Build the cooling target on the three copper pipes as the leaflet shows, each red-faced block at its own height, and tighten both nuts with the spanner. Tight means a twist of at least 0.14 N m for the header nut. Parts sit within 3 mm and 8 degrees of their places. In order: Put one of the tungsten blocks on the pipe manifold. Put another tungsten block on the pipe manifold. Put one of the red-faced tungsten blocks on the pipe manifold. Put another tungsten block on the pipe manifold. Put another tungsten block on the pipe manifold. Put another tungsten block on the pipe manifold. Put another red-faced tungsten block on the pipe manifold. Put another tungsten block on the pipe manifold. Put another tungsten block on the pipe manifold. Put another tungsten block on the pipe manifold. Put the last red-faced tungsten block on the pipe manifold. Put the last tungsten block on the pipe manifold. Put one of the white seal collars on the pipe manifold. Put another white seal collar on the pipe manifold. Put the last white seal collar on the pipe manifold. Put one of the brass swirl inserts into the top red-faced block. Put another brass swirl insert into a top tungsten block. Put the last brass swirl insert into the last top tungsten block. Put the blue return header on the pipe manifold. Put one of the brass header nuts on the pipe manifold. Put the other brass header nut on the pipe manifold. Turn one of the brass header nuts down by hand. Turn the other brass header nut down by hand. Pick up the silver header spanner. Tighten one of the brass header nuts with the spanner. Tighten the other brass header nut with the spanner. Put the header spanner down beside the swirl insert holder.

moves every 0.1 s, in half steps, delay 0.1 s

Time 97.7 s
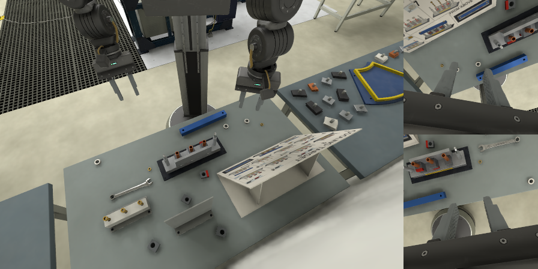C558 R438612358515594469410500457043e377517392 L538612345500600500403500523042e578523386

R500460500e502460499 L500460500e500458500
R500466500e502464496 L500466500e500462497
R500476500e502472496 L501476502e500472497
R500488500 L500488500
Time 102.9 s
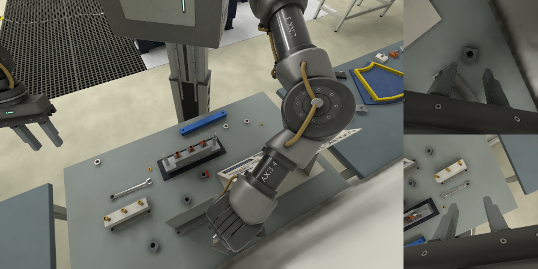C558 R400604305507594466402500481043e349506354 L515669260500600501466501406042e548563298

hold
L500498500
hold
L500512500
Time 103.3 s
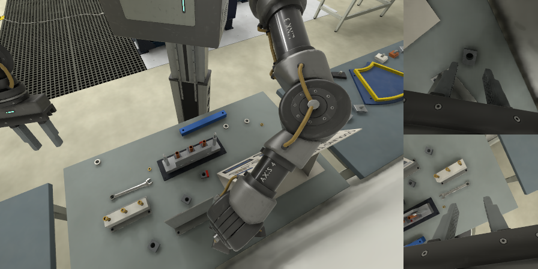C558 R400604306507594466402500481043e349506354 L515669260500600500465500406042e548565298

L501532502500496500500
L501552504501494502500
L501562504498494501500
L502560503498496501500
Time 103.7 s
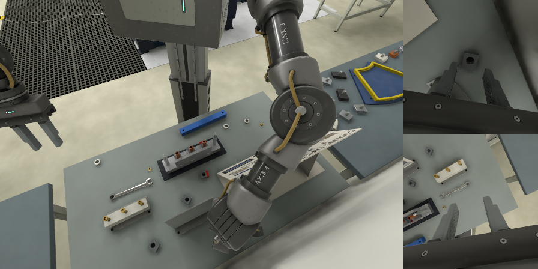C558 R400604306507594466402500481043e349506354 L515677260500600500468500405042e545569299

L501550502
L500532500
hold
L500502500
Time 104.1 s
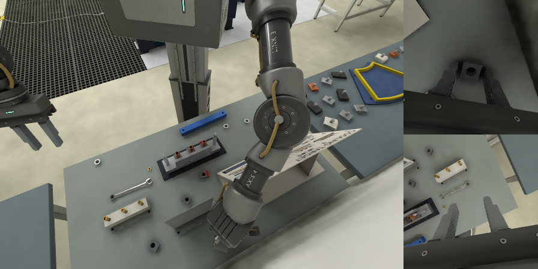C558 R400604306507594466402500481043e349506354 L515686261499600500469500405042e540577302

hold
hold
L500500500500500500460
L500500500500500500460
L500500500500500500460
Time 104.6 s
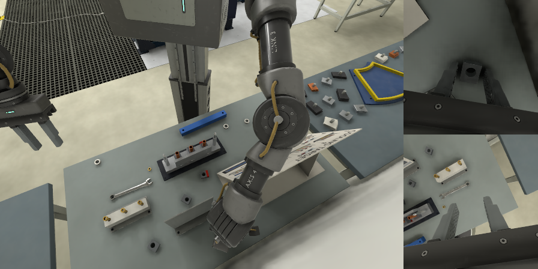C558 R400604306507594466402500481043e349506354 L515686260499600500469500405034e540577302

L500500500500500500466
hold
hold
L500486500e511482492
L501460502
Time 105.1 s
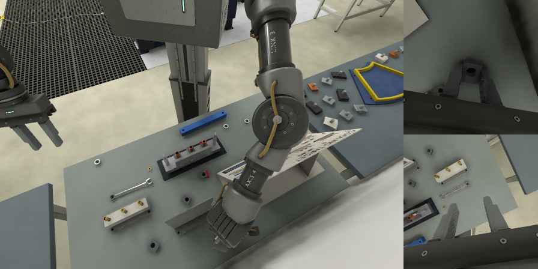C558 R400604306507594466402500481043e349506354 L515686260499600500469500405027e540577302

L501426502500502500500
L500396503499506498500
L499376506500510497500
L498368511500514497500
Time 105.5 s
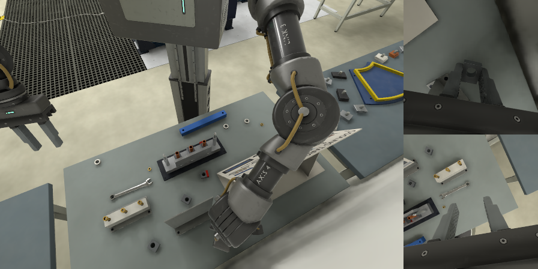C558 R400604305507594466402500481043e349507354 L516673261500600499467499405027e548567299

L497366517500518497500e538406488
L495366523499520496500e531406492
L494372536499522496500e529414496
Re500500500 L490376551499524496500e524408503
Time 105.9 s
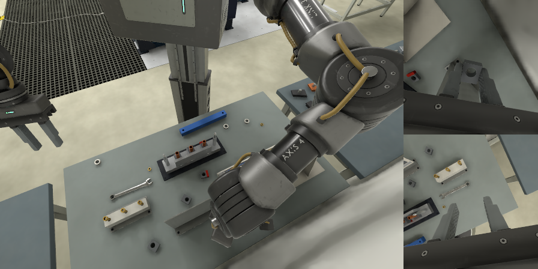C558 R400604305507594466402500481043e349507354 L515643265502600498455499411027e559544296

L485398572498524494500e515412504
L480424596498526494500e501422504
L471458614498526494500e481442501
L462482623498528494500e462466495
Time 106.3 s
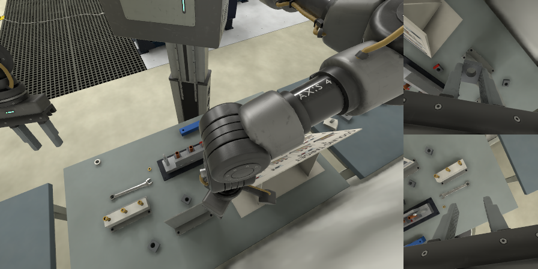C558 R400604306507594466402500481043e349507354 L512625280505600495440499420027e560528297

L451496624499528496500e439484490
L437500619499528496500e403476488
L424500611497526495500e368474491
L414500600497526495500e351484498
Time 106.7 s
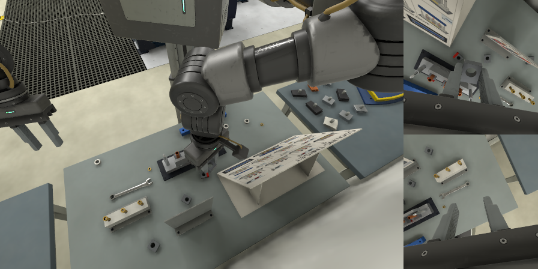C558 R400604306506594466402500481043e349507354 L503624302507599492428499431027e549525296

L407510593498524497500
L407528586498524497500
L419558573498522497500e358548525
L436588555497518500500e384572526
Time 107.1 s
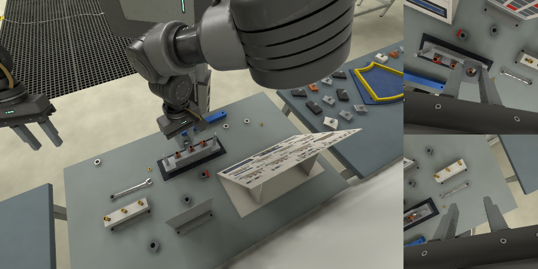C558 R400604306507594466402500481043e349507354 L485626321508599488417500445027e519526296

L457610536497514500500e419592521
L475618523497514500500
L488610511497510500500
L496590505498506501500
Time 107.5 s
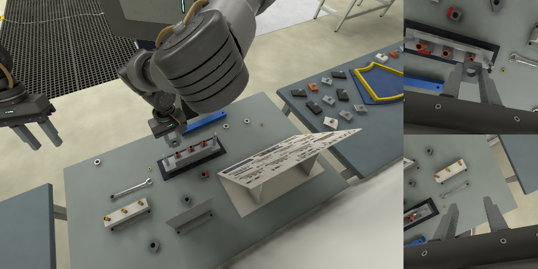C558 R400604306507594466402500481043e349506354 L474647329508599485411501455027e500543301

L500558500
L500526500
hold
hold
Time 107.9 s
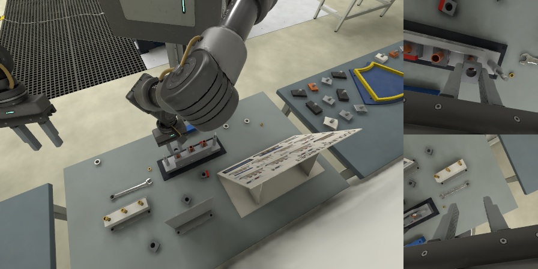C558 R400604306507594466402500481043e349507354 L474660330507598484410500457027e499555303

L501500502
L502504499
L502508499
L503510498
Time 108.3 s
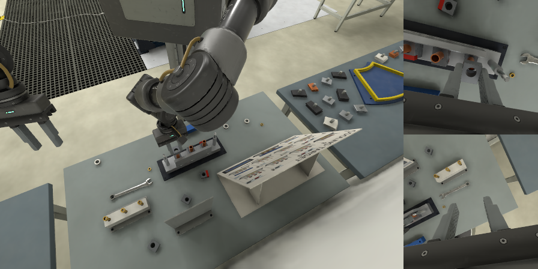C558 R400604306507594466402500481043e349507354 L474661330507598484410500457027e499556303

L504508495
L504504492
L504504495507500503500
L502504496513502505500
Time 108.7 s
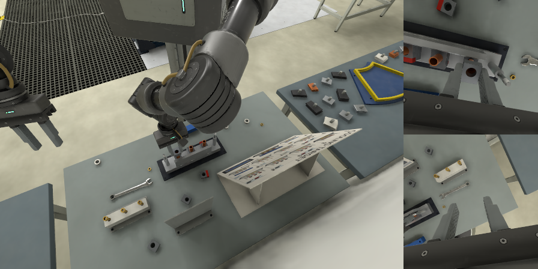C558 R400604306507594466402500481043e349507354 L474662329507599485410500457027e500557303

L502506499517500507500
L500508500517500510500
L500508500513500508500
L500506500510500503500
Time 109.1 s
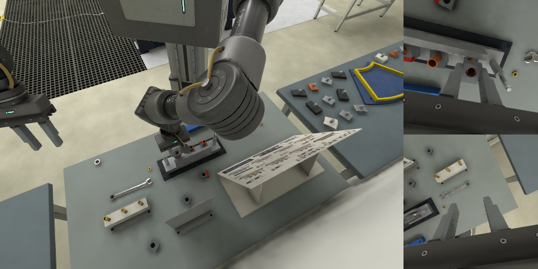C558 R400604305507594466402500481043e349507354 L474664329500600498410500457027e512558299

L500508500504500502500
L500510500
L501510502500500500500
L500510500
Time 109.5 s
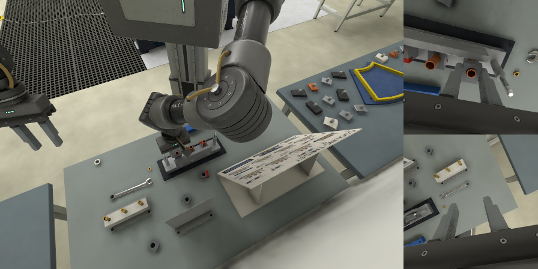C558 R400604306507594466402500481043e349507354 L474666329500600500410500457027e513559299

L500512500
L500512500
L501510502
L500510500
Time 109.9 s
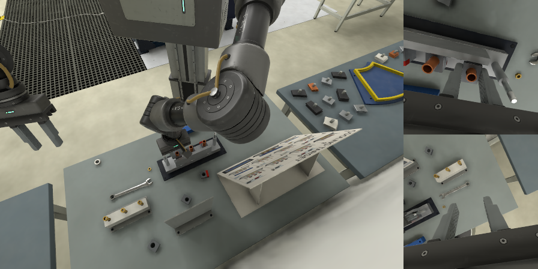C558 R400604306507594466402500481043e349507354 L474668329500600500410500457027e513561299

L500512500e508518501
L500512500e511522502
L501510502e510520503
L503508500
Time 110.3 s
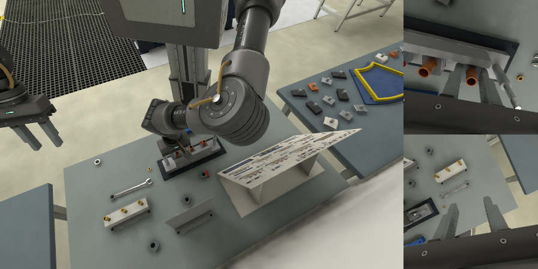C558 R400604305507594466402500481043e349507354 L474671329500600500410500457027e515566300

L500506500
hold
hold
L500500500500500500515
hold
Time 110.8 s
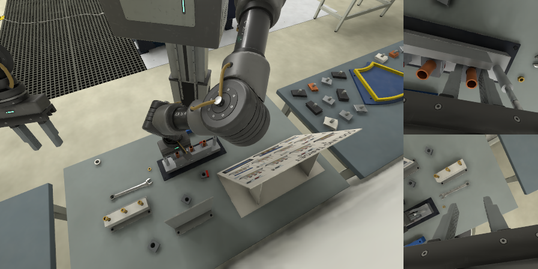C558 R400604306507594466402500481043e349507354 L474672329500600500410500457027e515566300

hold
hold
R507504500 L501494502
R524518495500498500500 L501472502
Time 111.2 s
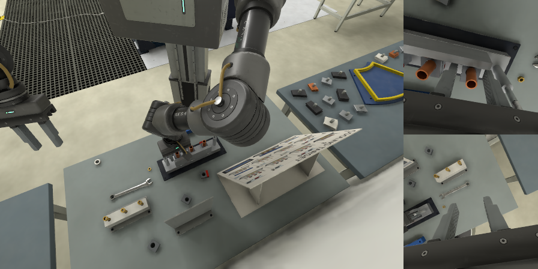C558 R400604306507594466402500481043e349507353 L474672329500600500410500457042e515566300

R547536491500494500500 L504446499500502500500
R571554486500486500500 L514424495500506500500
R589566483500480500500 L533418488500514500500
R600574482500474500500e573556433 L564426479500530500500
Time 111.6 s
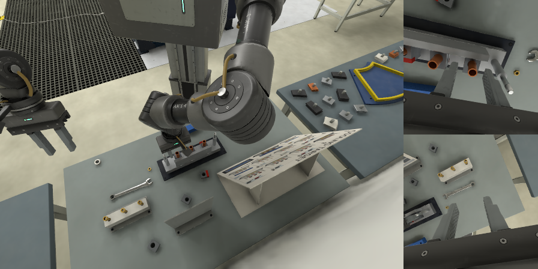C558 R408610304508594467403500477043e355511347 L475662329500600500409500459042e516559298

R605574482500468500500e575560439 L590440475502548499500
R606576483498464501500e575564447 L605452472502560499500
R606576483498460501500e577568453 L607460470500564500500
R603578483499458498500e577566460 L606468469500566500500
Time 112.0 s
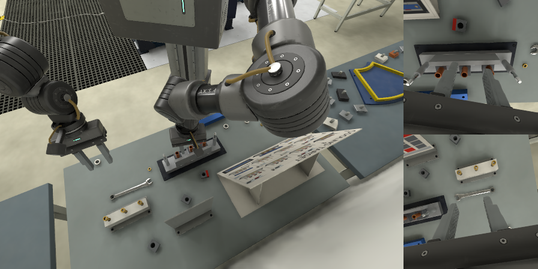C558 R431628300515594470411500454043e374527331 L494648323500600500400500493042e539544294

R600576485499458498500e576568468 L606472469502564499500e639480516
R597578485499460498500 L606480469502558499500
R600580485500460500500 L602492471499548498500
R599580484498462501500e580586487 L578512479499534498500
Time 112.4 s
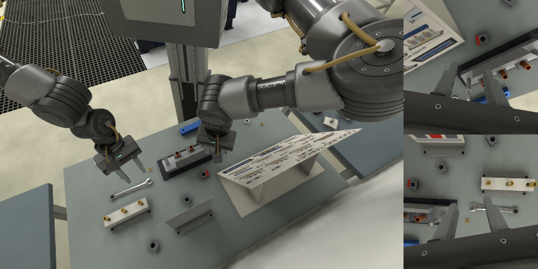C558 R452644297524594476428500431043e390541326 L515643317500600500406500535042e566541298

R599582484499466498500e583592495 L550524487500520500500e561524523
R589584483499472498500e580596505 L520518493e531522512
R577578484499478498500e577590511
R557568491498486501500e562584517 L497500500
